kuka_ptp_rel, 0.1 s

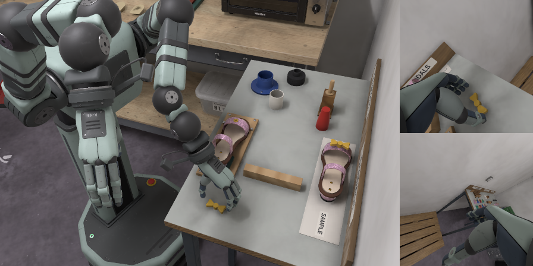R joints 157 2 16 60 72 -49 -19, 541 -295 1258, 0 0 -100, 72 -69 0, 81, tips 13 -10 103, 18 89 104, 3 90 105, -11 90 102. L joints 131 -15 45 83 43 -8 24, 561 -76 956, 2 -16 -99, -99 -16 1, 61, tips 13 -3 105, 18 -76 106, 4 -77 105, -10 -77 102. Torso joints 686. Base. Camera 906 -481 1721, -48 52 -71, 77 64 -6

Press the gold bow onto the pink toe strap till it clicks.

L: PTP_REL {A1 -0.60, A2 0.09, A3 -0.16, A4 0.62, A5 -0.27, A6 1.09, A7 0.46}
L: GRIP(61.9)
